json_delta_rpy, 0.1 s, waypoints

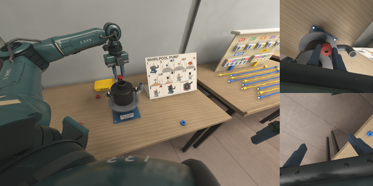R 383 -279 206, 0 0 -100, 0 100 0, 110. L 449 358 233, 0 0 -100, 88 -48 0, 28. Base. Head 29 41. Camera 103 40 505, 66 36 -66, 48 -88 0

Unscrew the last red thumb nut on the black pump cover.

{"right": {"position": {"x": -0.1, "y": 0.3, "z": 0.3}}, "left": {"position": {"x": 0.4, "y": 1.3, "z": -0.6}, "rotation": {"roll": 0.2, "pitch": -0.2, "yaw": 53.0}, "grip": 0.15}, "base": {"forward": 0.5, "left": 0.0, "turn_left": 0.0}, "head": {"pan": -0.3, "tilt": 0.0}}
